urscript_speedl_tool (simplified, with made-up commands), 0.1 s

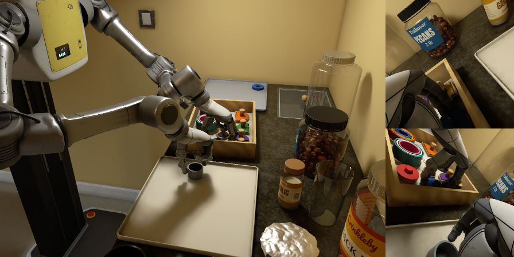R 0 529 751, 0 100 0, 84 0 54, 33, tips 13 16 134, 16 83 136, 7 47 80, -11 43 71. L 79 543 903, -1 100 0, -99 -1 15, 52, tips 13 -15 134, 25 -83 136, 7 -84 135, -11 -46 62. Base. Camera 573, -1 48 88, 100 1 0

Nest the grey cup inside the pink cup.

right: speedl(in_tool([0.000, -0.001, 0.004, 0.00, 0.00, 0.00]), a=5)
right: rq_move(200)
right: set_thumb([0.004, 0.022, 0.000])
right: set_index([0.000, 0.023, 0.000])
right: set_middle([0.000, 0.000, 0.000])
right: set_ring([0.000, 0.000, 0.000])
left: speedl(in_tool([-0.001, -0.001, 0.019, 0.00, 0.00, 0.00]), a=5)
left: rq_move(129)
left: set_thumb([0.000, 0.030, 0.001])
left: set_index([0.001, -0.021, 0.001])
left: set_middle([0.000, -0.012, -0.008])
left: set_ring([0.000, 0.000, 0.000])
set_base([0.000, 0.000, 0.00])
